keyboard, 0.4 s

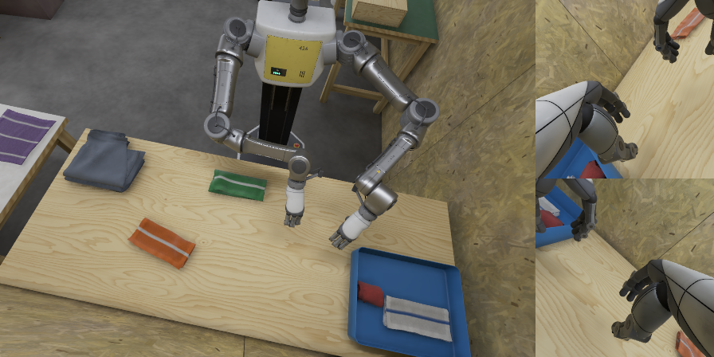R 172 947 288, -3 100 -6, -5 -6 -100, 45, tips 14 20 134, 25 81 135, 6 81 135, -12 82 131. L 347 947 212, -3 100 -6, 68 6 73, 45, tips 14 -20 134, 25 -81 135, 6 -81 135, -11 -82 131. Base. Camera 1150, 7 90 42, 100 -8 0

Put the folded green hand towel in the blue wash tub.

R> x1 B -78 -57 -3.1
